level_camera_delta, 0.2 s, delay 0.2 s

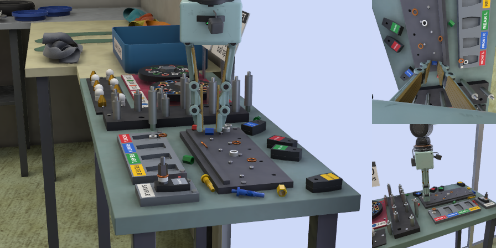R 48 364 1221, 0 100 0, -100 0 5, 26. Camera 1208, 0 29 96, 100 0 0

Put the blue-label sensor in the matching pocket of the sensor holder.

R501491501500501500501
